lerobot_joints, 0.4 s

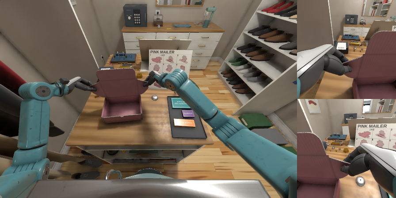R joints 47 16 -45 100 26 -65 76, 561 19 171, 11 68 -72, 99 -15 1, 0, tips 15 38 124, 22 49 125, 4 52 125. L joints 18 28 11 112 46 -75 41, 526 301 168, 26 -63 -74, -93 -37 -1, 0, tips 14 -41 124, 20 -53 125, 5 -55 126. Torso joints 361. Base. Head 0 50. Camera 127 0 553, 64 0 -77, 0 -100 0
{"right_j1.pos": 46.9, "right_j2.pos": 15.6, "right_j3.pos": -44.5, "right_j4.pos": 99.8, "right_j5.pos": 25.8, "right_j6.pos": -64.6, "right_j7.pos": 76.3, "right_grip.pos": 0, "right_thumb_x.pos": 14.8, "right_thumb_y.pos": 38.0, "right_thumb_z.pos": 124.1, "right_index_x.pos": 21.9, "right_index_y.pos": 49.3, "right_index_z.pos": 125.3, "right_middle_x.pos": 4.2, "right_middle_y.pos": 52.2, "right_middle_z.pos": 125.4, "left_j1.pos": 18.2, "left_j2.pos": 28.0, "left_j3.pos": 10.9, "left_j4.pos": 111.9, "left_j5.pos": 46.4, "left_j6.pos": -75.1, "left_j7.pos": 41.0, "left_grip.pos": 0, "left_thumb_x.pos": 14.1, "left_thumb_y.pos": -40.9, "left_thumb_z.pos": 124.4, "left_index_x.pos": 20.3, "left_index_y.pos": -53.0, "left_index_z.pos": 124.8, "left_middle_x.pos": 4.6, "left_middle_y.pos": -54.6, "left_middle_z.pos": 126.0, "t1.pos": 361.3, "forward.pos": 0.0, "left.pos": 0.0, "turn_left.pos": 0.0, "pan.pos": -0.1, "tilt.pos": 50.0}

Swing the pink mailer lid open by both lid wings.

{"right_j1.pos": 44.5, "right_j2.pos": 10.6, "right_j3.pos": -49.2, "right_j4.pos": 105.1, "right_j5.pos": 3.9, "right_j6.pos": -78.0, "right_j7.pos": 98.0, "right_grip.pos": 1, "right_thumb_x.pos": 18.5, "right_thumb_y.pos": 57.3, "right_thumb_z.pos": 116.4, "right_index_x.pos": 19.5, "right_index_y.pos": 36.0, "right_index_z.pos": 119.3, "right_middle_x.pos": 4.1, "right_middle_y.pos": 46.0, "right_middle_z.pos": 122.4, "left_j1.pos": 15.4, "left_j2.pos": 20.5, "left_j3.pos": 7.8, "left_j4.pos": 121.9, "left_j5.pos": 23.1, "left_j6.pos": -78.1, "left_j7.pos": 58.7, "left_grip.pos": 0, "left_thumb_x.pos": 18.3, "left_thumb_y.pos": -59.9, "left_thumb_z.pos": 117.4, "left_index_x.pos": 20.1, "left_index_y.pos": -42.6, "left_index_z.pos": 120.2, "left_middle_x.pos": 4.8, "left_middle_y.pos": -45.8, "left_middle_z.pos": 121.7, "t1.pos": 360.8, "forward.pos": -0.1, "left.pos": 0.0, "turn_left.pos": 0.0, "pan.pos": -0.1, "tilt.pos": 49.9}
